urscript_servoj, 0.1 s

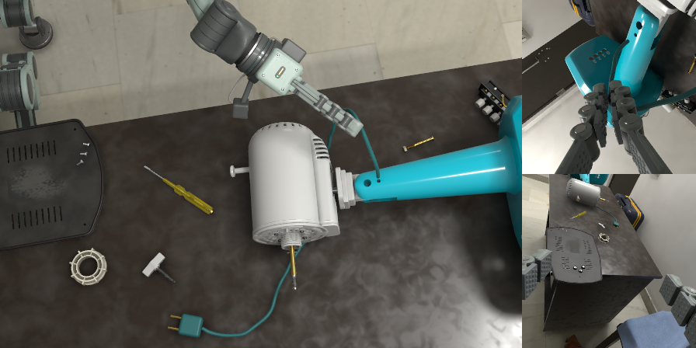R joints 52 41 1 132 -81 84 -5, 429 -99 963, 40 86 -31, 91 -35 21, 116. L joints 37 80 -10 75 -145 60 -71, 576 826 861, 57 70 -42, -52 -8 -85, 5. Torso joints 118. Camera 1013 669 1976, -32 1 -95, 15 99 -4
servoj([0.9045, 0.7188, 0.0250, 2.3054, -1.4142, 1.4638, -0.0853]) # right
rq_move(0) # right
servoj([0.6416, 1.3882, -0.1811, 1.3098, -2.5363, 1.0412, -1.2380]) # left
rq_move(245) # left
set_torso([0.118])

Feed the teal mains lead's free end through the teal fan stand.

servoj([0.9071, 0.7192, 0.0246, 2.3042, -1.4132, 1.4643, -0.0844]) # right
servoj([0.6884, 1.3719, -0.2071, 1.3011, -2.5343, 1.0531, -1.2996]) # left
rq_move(255) # left
